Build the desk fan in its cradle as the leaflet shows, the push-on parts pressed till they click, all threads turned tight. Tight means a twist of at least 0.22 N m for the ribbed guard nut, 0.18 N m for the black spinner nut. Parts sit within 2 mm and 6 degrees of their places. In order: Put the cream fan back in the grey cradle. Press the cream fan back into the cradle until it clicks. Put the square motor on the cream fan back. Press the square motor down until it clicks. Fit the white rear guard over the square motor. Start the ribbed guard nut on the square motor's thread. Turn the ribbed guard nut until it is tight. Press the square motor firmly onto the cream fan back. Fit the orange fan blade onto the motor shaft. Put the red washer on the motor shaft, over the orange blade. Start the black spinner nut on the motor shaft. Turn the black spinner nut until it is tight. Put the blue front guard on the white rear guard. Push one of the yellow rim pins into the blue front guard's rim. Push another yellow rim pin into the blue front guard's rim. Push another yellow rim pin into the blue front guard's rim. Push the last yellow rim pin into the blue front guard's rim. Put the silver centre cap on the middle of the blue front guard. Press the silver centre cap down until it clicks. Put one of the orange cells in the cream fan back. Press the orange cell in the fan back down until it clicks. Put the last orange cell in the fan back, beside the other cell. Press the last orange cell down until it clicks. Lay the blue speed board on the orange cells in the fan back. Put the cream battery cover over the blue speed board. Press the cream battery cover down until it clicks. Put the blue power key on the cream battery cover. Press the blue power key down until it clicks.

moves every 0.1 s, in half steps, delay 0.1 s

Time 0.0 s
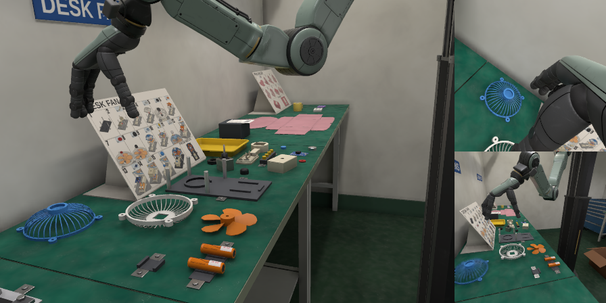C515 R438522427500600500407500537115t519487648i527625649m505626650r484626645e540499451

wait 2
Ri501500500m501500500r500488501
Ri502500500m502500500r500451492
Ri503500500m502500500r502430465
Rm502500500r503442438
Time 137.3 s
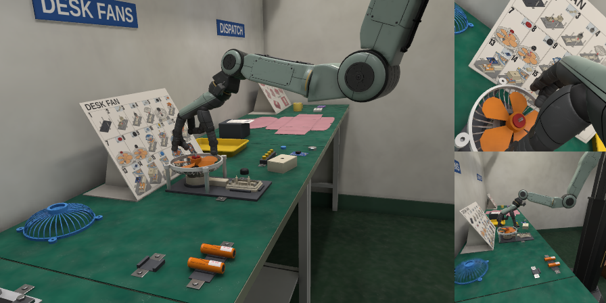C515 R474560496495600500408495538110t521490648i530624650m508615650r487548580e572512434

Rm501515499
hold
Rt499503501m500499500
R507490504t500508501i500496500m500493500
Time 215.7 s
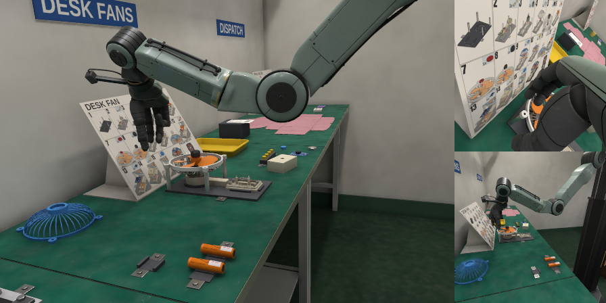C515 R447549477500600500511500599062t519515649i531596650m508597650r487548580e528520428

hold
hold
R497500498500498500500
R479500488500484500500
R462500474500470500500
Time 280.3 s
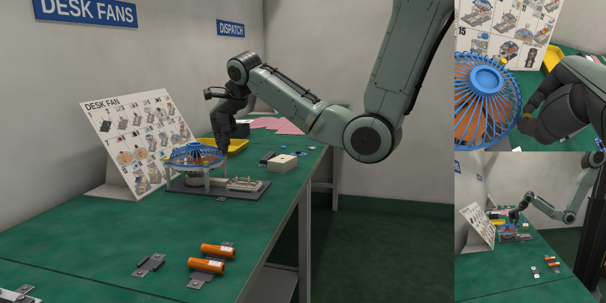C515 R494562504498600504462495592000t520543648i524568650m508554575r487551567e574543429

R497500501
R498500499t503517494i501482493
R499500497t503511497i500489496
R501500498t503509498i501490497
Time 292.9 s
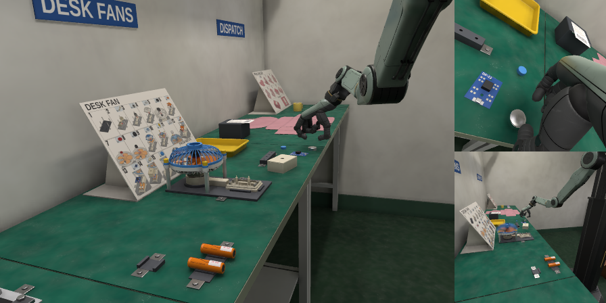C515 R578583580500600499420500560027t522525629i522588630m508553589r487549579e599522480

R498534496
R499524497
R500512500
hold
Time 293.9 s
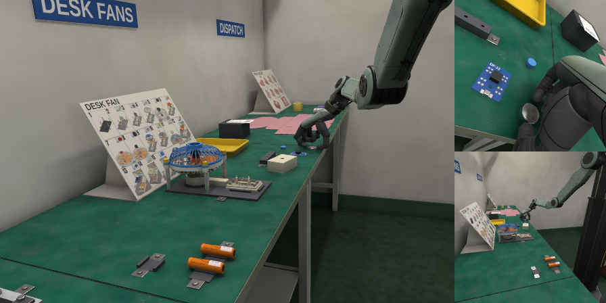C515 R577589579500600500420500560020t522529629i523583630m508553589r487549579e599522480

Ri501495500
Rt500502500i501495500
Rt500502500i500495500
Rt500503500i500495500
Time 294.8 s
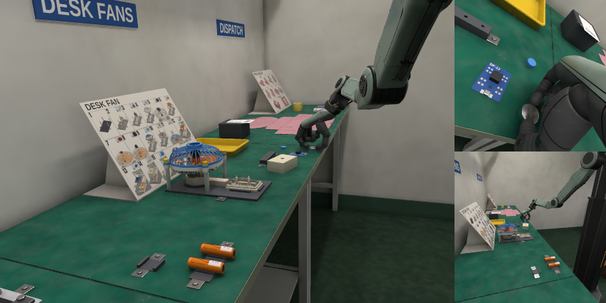C515 R577589579500600500420500560013t522533628i524577630m508553586r487549577e599522480

Rm500500496r500500497
Rt500503499m500500496r500500497
Rm500500496r500500497
hold
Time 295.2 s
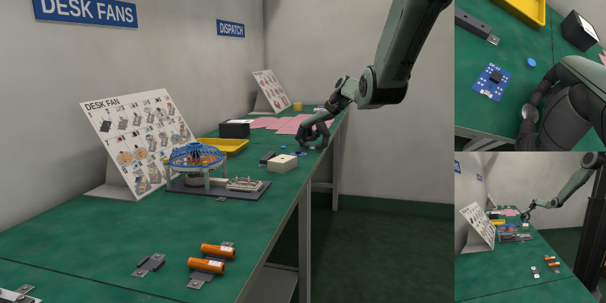C515 R577588579500600500420500560013t522533629i524577631m508553582r487549574e599522480

R500500500m500500496r500501497
R500492500
R498480499m500501497r500501497
R492466493
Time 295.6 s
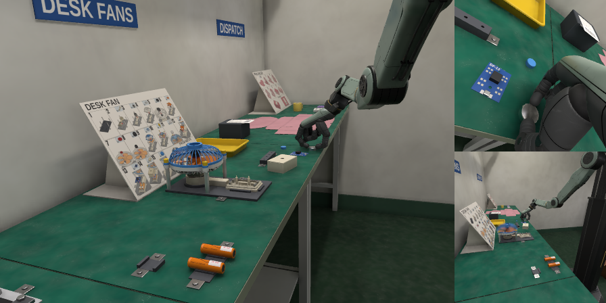C515 R577587579500600499420500560013t522533629i524577631m508553578r487550570e599522480

R482458484500498500500m500501498r500501498
R456460464500496500500
R430468446500496500500
R418474434500494500500
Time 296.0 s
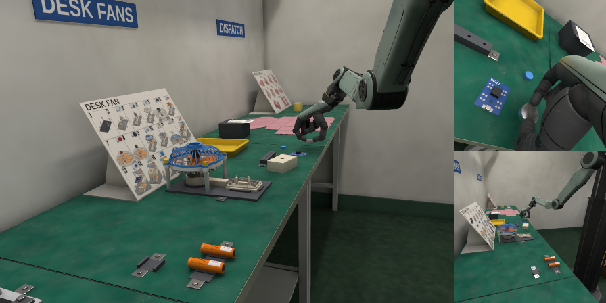C515 R570579574500600500419500559013t522533629i524577631m508554575r487551568e595528472

R417476433498494499500
R418476434497494501500
R418476434499494502500
R417476433499494502500
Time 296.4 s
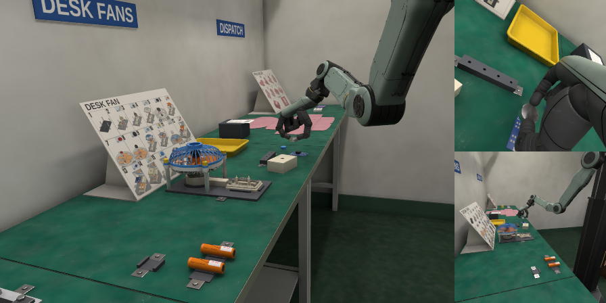C515 R550572558500600501417500555013t522533629i524577631m508554575r487551568e589534462

R417476433497494501500
R418476434497494501500
R416474435499494502500
R418474434499494502500
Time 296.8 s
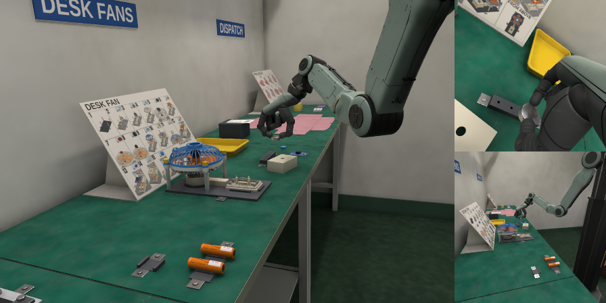C515 R534567545500600500415500552013t522533629i524577631m508554575r487551568e583538453

R418474434497494501500
R418476434498492499500
R417476436500492500500
R418474434499494502500
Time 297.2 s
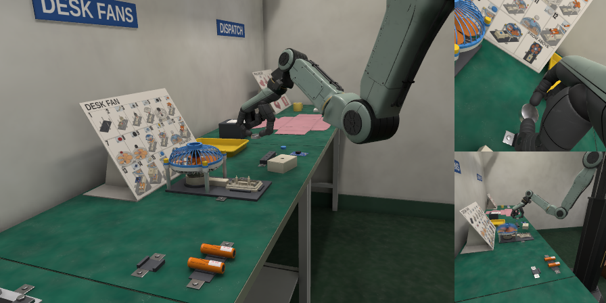C515 R514561528501600500412501547013t522533629i524577631m508554575r487551568e578539448

R418474434499494502500
R420474435499494502500
R420474435499494502500
R418474434
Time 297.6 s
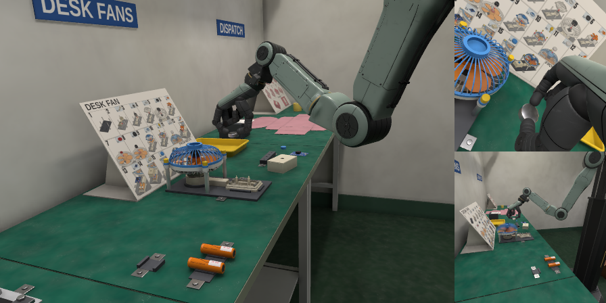C515 R496555514500600500410500544013t522533629i524577631m508554575r487551568e571539445

R418474434498494499500
R420476435
R424484440499494502500
R446506458
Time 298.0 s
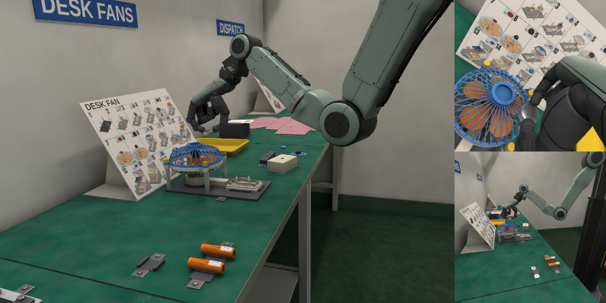C515 R478551499501600500408501540013t522533629i524577631m508554575r487551568e562537443

R471528475
R490526489
hold
hold
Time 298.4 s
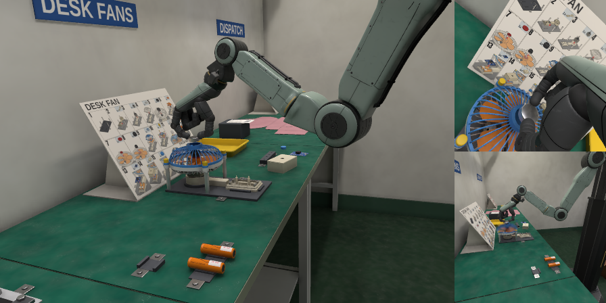C515 R474555496501600499408501540013t522533629i524577631m508554575r487551568e562537441

hold
R500500500500498500500
hold
R500502500501500503500
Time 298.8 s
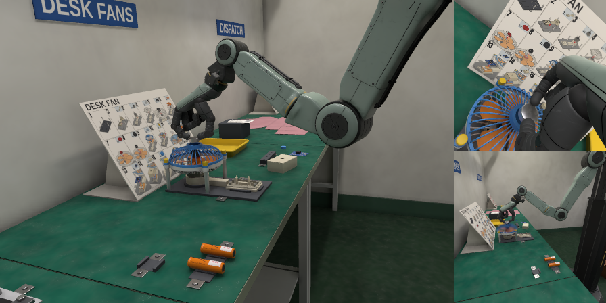C515 R474555496500600499408501539013t522533629i524577631m508554575r487551568e562537441

R500508500500500507500i501494497r500501499
R502514501500500507500
R502514501
R500510500
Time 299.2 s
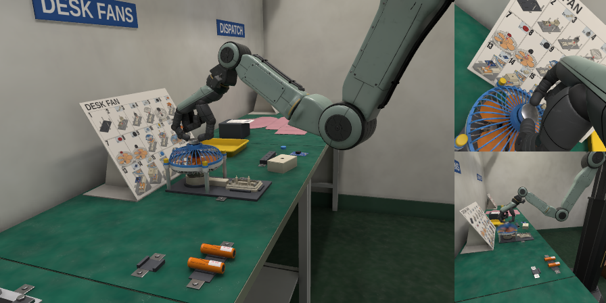C515 R474557496497600500408497539013t523533629i524577631m508554575r487552567e565538439

hold
hold
hold
Rt500501499i500497499
Rt500500499i500499500
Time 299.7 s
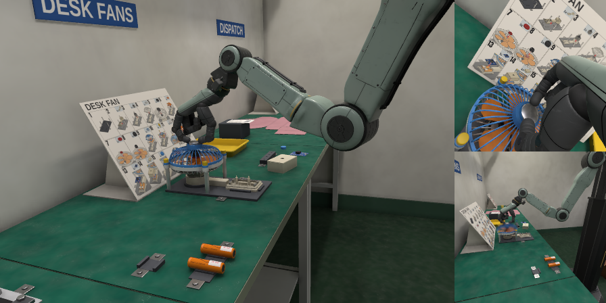C515 R474558496497600500408497539013t523533629i524577631m508554575r487552567e565539439

Rt500499500i500501500
Rt500499500
Rt500498500i500502500
Ri500502500
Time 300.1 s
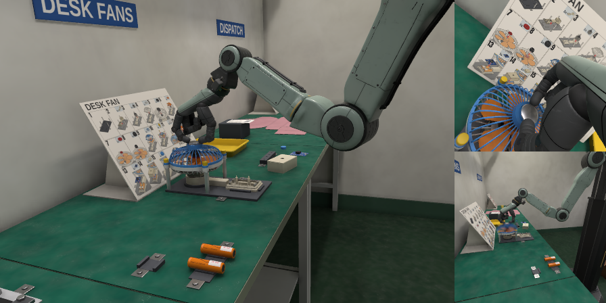C515 R474558496497600500408497539015t523532629i524578631m508554575r487552567e565539439

Rt500495500i499506500m500499505r500498505
Rt500494500i499507499m500498508r500498506
Rt500496500m500498509r500499506
Rm500500507r500499507
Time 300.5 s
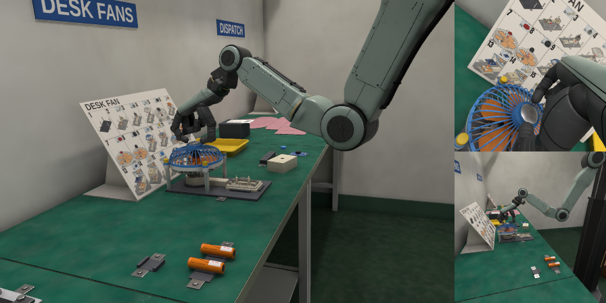C515 R474558496497600500408497539024t523526629i523586630m508552583r487550573e565539439

Rm500501506r500499506
hold
Rr500500502
hold
Rm500500501
